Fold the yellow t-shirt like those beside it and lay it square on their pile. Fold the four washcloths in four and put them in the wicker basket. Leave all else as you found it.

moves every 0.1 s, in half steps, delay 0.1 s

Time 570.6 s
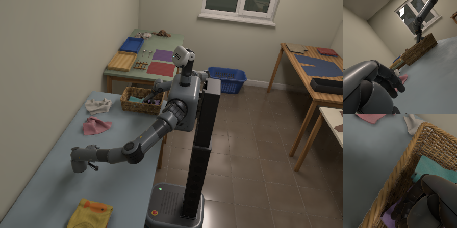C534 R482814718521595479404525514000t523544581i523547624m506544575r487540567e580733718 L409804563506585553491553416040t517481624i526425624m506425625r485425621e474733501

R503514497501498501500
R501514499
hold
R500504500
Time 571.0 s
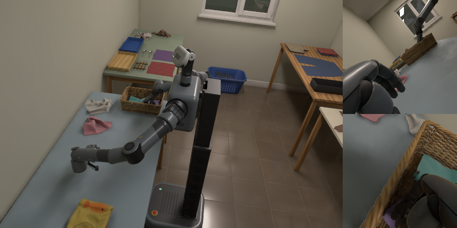C534 R482816718521596480404524514000t523544581i523547624m506544575r487540567e580734718 L409804563506585553491553416040t517481624i526425624m506425625r485425621e474733501

hold
R500502500
R500502500
R500504500
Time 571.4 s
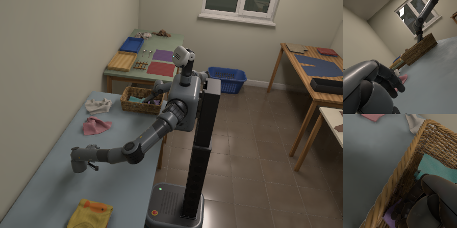C534 R482816718521596480404524514000t523544581i523547624m506544575r487540567e580734718 L409804563506585553491553416040t517481624i526425624m506425625r485425621e474733501

hold
hold
R503502500
R507502501
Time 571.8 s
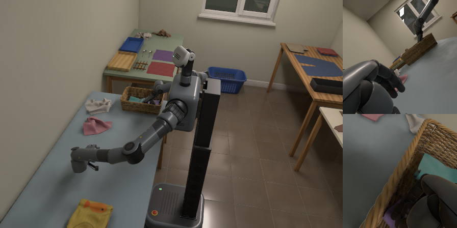C534 R482817718521596480404524514000t523544581i523547624m506544575r487540567e580734718 L409804563506585553491553416040t517481624i526425624m506425625r485425621e474733501

R510502501499500499500
R511502503498500496500
R513502504i500499500
R511502503500500497500
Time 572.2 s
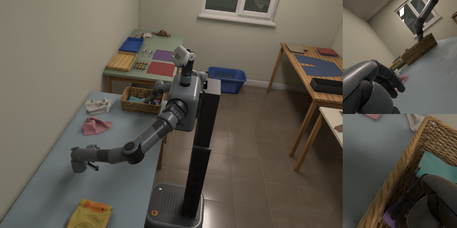C534 R484817718523595479404526514000t523544581i523547624m506544575r487540567e580733718 L409804563506585553491553416040t517481624i526425624m506425625r485425621e474733501

R513502501500500497500i500501500
R513502501500500497500i500499500
R513502501500500497500i500501500
R511502503500500497500i500501500
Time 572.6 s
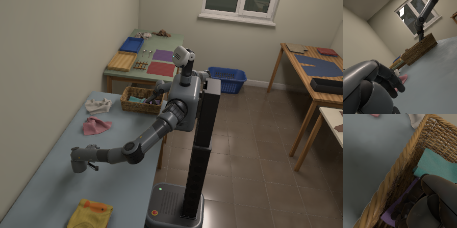C534 R487817718524595479405528514000t523544581i523546623m506544575r487540567e581732717 L409804563506585553491553416040t517481624i526425624m506425625r485425621e474733501

R511502503500500497500i500499500
R511500503500500497500i500501501
R513502501498500496500
R513502501
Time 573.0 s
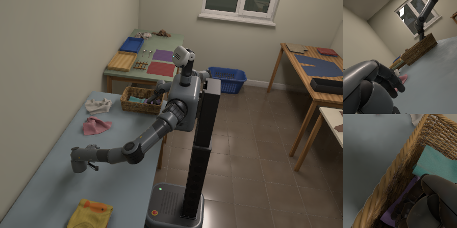C534 R489817719526594479405530514000t523544581i523547624m506544575r487540567e582731717 L409804563506585553491553416040t517481624i526425624m506425625r485425621e474733501

R513502501
R509502503
R504502501
hold
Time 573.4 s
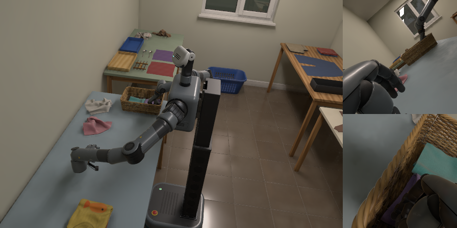C534 R491817719527594478406530514000t523544581i523547624m506544575r487540567e583730717 L409804563506585553491553416040t517481624i526425624m506425625r485425621e474733501

hold
R497486500500500497500
R496466502
R489452503501500499500
R482446508503500497500
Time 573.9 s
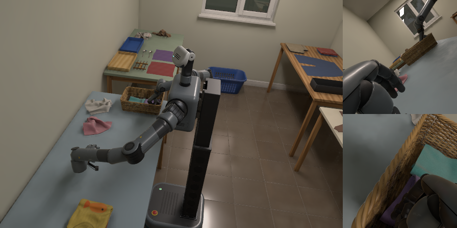C534 R490812719528594478406531514000t523544581i523547624m506544575r487540567e583728718 L409804563506585553491553416040t517481624i526425624m506425625r485425621e474733501

R471440516504498496500
R463438528505498494500
R456440538507498496500
R455446545507496496500
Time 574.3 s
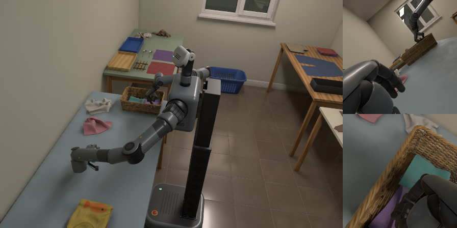C534 R484799724531593482407534514000t523544581i523547624m506544575r487540567e577724722 L409804563506585553491553416040t517481624i526425624m506425625r485425621e474733501

R456454546508496494500
R457460548510496495500
R460468548510496495500e448472525
R463474548510496495500
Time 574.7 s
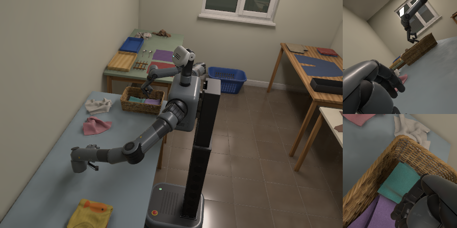C534 R475790734535593489408536513000t523544581i524547624m506544575r487540567e567719728 L409804563506585553491553416040t517481624i526425624m506425625r485425621e474733501

R469482542507498496500
R475488535506498497500
R486494520
hold
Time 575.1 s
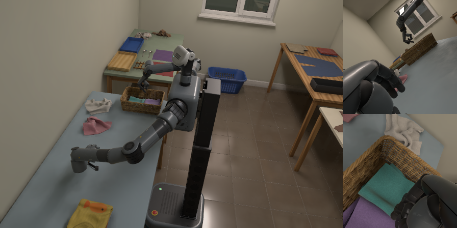C534 R468787743538592494409539513000t523544581i524547624m506544575r487540567e560716731 L409804563506585553491553416040t517481624i526425624m506425625r485425621e474733501

hold
R501498499
R503500497
R511504488499500501500
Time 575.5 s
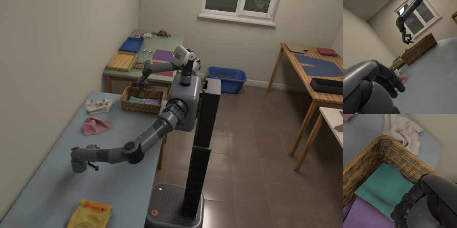C534 R468786743538592494409538513000t523544581i523547624m506544575r487540567e560716731 L409804563506585553491553416040t517481624i526425624m506425625r485425621e474733501

R522508477497502503500
R533514465496502504500
R540518458495502506500
R544524456493502507500
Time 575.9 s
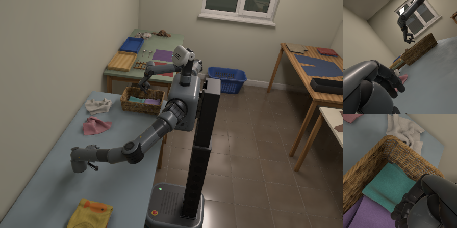C534 R474789737535593492408536513000t523544581i523547624m506544575r487540567e569719728 L409804563506585553491553416040t517481624i526425624m506425625r485425621e474733501

R544532456492504509500
R545540455493504507500
R543546455493502504500
R540552458493502504500e536512474
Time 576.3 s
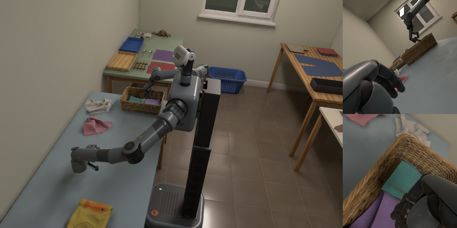C534 R483796727530595486406531514000t523544581i523547624m506544575r487540567e580724721 L409804563506585553491553416040t517481624i526425624m506425625r485425621e474733501

R534558467496502504500e530510477
R528558479497500503500
R518554492497500503500
R508548500
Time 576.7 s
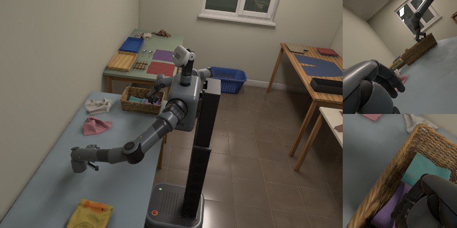C534 R490808721527595483405530514000t523544581i524547624m506544575r487540567e584727717 L409804563506585553491553416040t517481624i526425624m506425625r485425621e474732501

R504540501
R501524501
hold
hold
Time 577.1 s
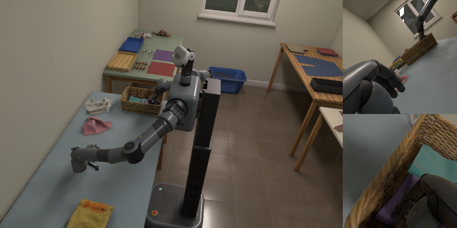C534 R490815721526595482405529514000t523544581i523547624m506544575r487540567e584729717 L409804563506585553491553416040t517481624i526425624m506425625r485425621e474733501

hold
hold
R502500504
R502500507
R502500510
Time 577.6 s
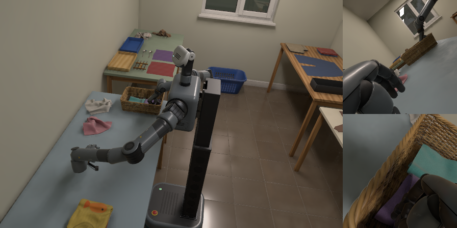C534 R490815722526595483405529514000t523544581i523547624m506544575r487540567e584729717 L409804563506585553491553416040t517481624i526425624m506425625r485425621e474733501

R502500513499500499500
R502500513
R502500513
R502500513
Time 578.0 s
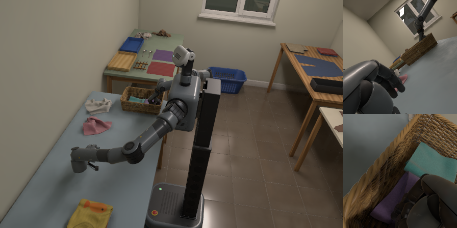C534 R491815724527595482405530514000t523544581i523547624m506544575r487540567e583729717 L409804563506585553491553416040t517481624i526425624m506425625r485425621e474733501

R502500510
hold
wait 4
R500502500
hold
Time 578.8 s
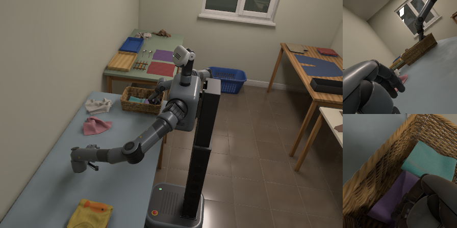C534 R491815726527595482405530514000t523544581i523547624m506544575r487540567e583729717 L409804563506585553491553416040t517481624i526425624m506425625r485425621e474733501

R500502500
R501502501
R501502501
R500502500
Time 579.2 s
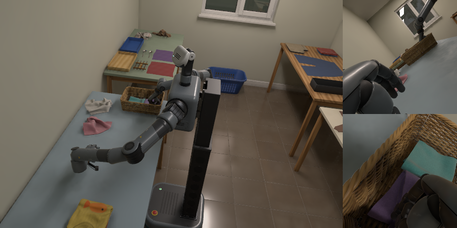C534 R491816726527595482405530514000t523544581i523547624m506544575r487540567e583729717 L409804563506585553491553416040t517481624i526425624m506425625r485425621e474733501

hold
R500502500
Ri500499500
hold
hold
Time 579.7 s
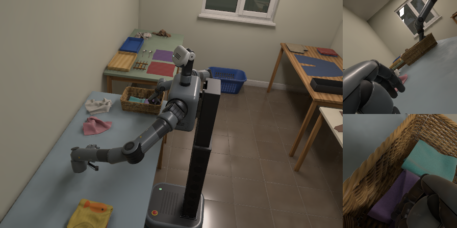C534 R491816726527595482405530514000t523544581i523547624m506544575r487540567e583729717 L409804563506585553491553416040t517481624i526425624m506425625r485425621e474733501

R500494497
R500486497
R501482499
R500480500
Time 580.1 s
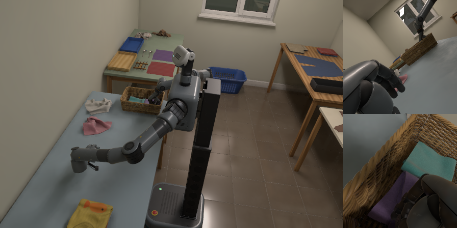C534 R491814726527595482405530514000t523544581i523547624m506544575r487540567e583728717 L409804563506585553491553416040t517481624i526425624m506425625r485425621e474733501

R499480504
R500484508
hold
R501498501499502501500
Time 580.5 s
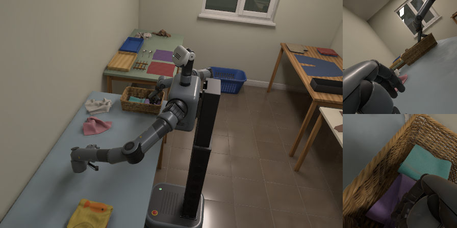C534 R491810727527595482405530514000t523544581i523547624m506544575r487540567e584727717 L409804563506585553491553416040t517481624i526425624m506425625r485425621e474733501

hold
R500500500500500500500
hold
hold
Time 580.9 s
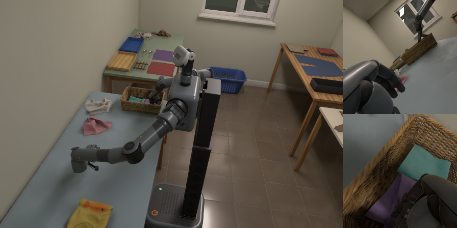C534 R491811727526595482405529514000t523544581i523547624m506544575r487540567e584727717 L409804563506585553491553416040t517481624i526425624m506425625r485425621e474733501

hold
R501504501
R500510503
R502516504
R502518504
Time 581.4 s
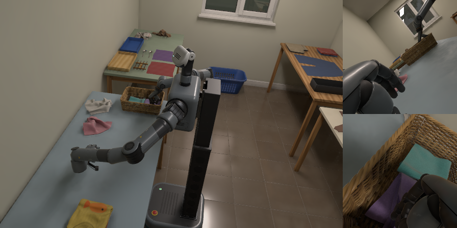C534 R491812727527595482405529514000t523544581i523547624m506544575r487540567e584727717 L409804563506585553491553416040t517481624i526425624m506425625r485425621e474733501

R502516504501498499500
R502512504
R501508501
hold
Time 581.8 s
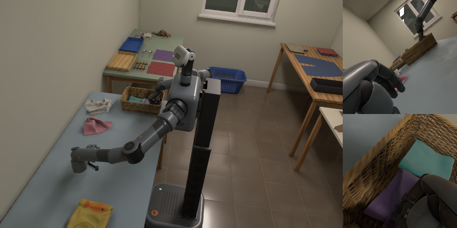C534 R491815728527595482405530513000t523544581i523546623m506544575r487540567e583728718 L409804563506585553491553416040t517481624i526425624m506425625r485425621e474733501

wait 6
R500502500
Ri500501500
hold
Ri500502501
Ri500500501
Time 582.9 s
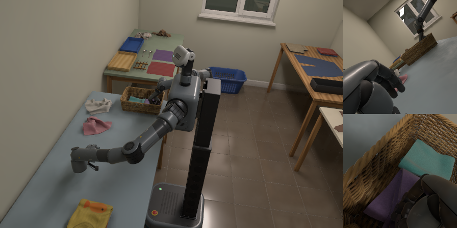C534 R491815728527595482405530513000t523544581i523546623m506544575r487540567e583728718 L409804563506585553491553416040t517481624i526425624m506425625r485425621e474733501

Ri500501500
Ri500501500
R500502500i500503501
hold
R501502501
hold
R499502499i500501500
R497500494500502503500
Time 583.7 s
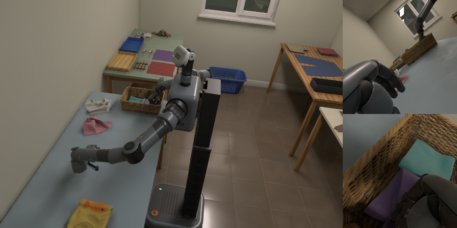C534 R492815728527595482405530513000t523544581i523546623m506544575r487540567e583728718 L409804563506585553491553416040t517481624i526425624m506425625r485425621e474733501

R497500492i500499500
R497502489i500498499
R495502487i500497499
R494500489i500497499
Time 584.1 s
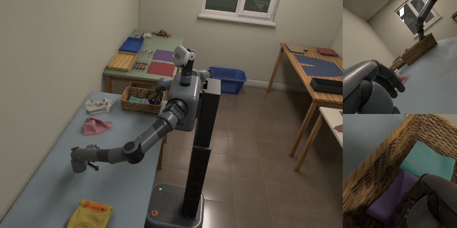C534 R491815726526595482405528514000t523544581i523543622m506544575r487540567e583729717 L409804563506585553491553416040t517481624i526425624m506425625r485425621e474733501

R495500490i500502501
R494502489i500504502
R495502487
R494502489
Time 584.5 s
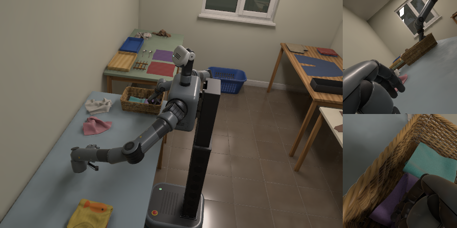C534 R490816723526595482405529514000t523544581i523546624m506544575r487540567e583730717 L409804563506585553491553416040t517481624i526425624m506425625r485425621e474733501

R494502489
R494502489
R495502490
R497502489
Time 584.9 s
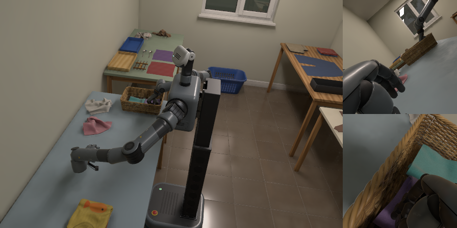C534 R488816721526595482405529514000t523544581i524548624m506544575r487540567e582731717 L409804563506585553491553416040t517481624i526425624m506425625r485425621e474733501

R495502490
hold
hold
hold
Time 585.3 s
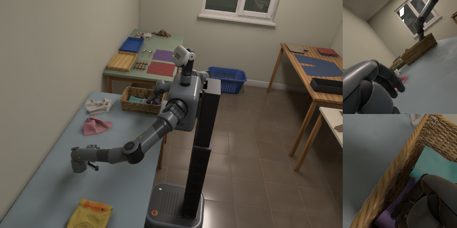C534 R488816719526595482405529514000t523544581i524548624m506544575r487540567e582732717 L409804563506585553491553416040t517481624i526425624m506425625r485425621e474733501

R499482501
R496464504
R492450509501498499500
R486444515506498500500
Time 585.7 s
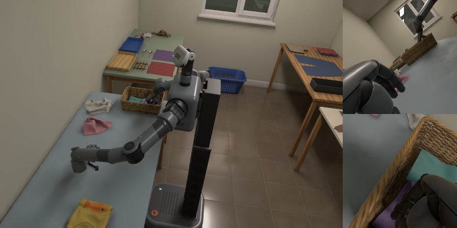C534 R487810721526595483405529514000t523544581i524548624m506544575r487540567e582729718 L409804563506585553491553416040t517481624i526425624m506425625r485425621e474733501

R478442526509498503500
R474442539510498504500
R473446543510496507500
R473452543512496508500
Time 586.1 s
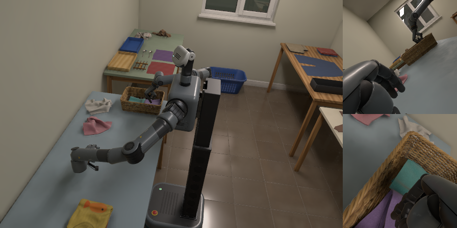C534 R481798728523597490404524514000t523544581i524548624m506544575r487540567e581726720 L409804563506585553491553416040t517481624i526425624m506425625r485425621e474733501

R478462535512498508500
R482470527510500510500
R491482516
hold
